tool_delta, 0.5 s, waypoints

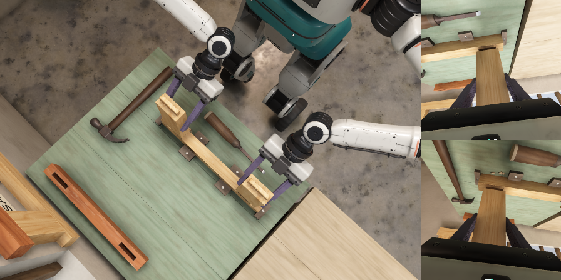R -98 960 272, -49 71 -51, 72 0 -69, 75. L 119 960 64, -49 71 -51, 72 1 -69, 75. Base. Camera 1144, 0 98 21, 100 0 0

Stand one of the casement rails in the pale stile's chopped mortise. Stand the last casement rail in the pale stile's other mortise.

R508500509500500500490 L508500508499499501490 B500500500
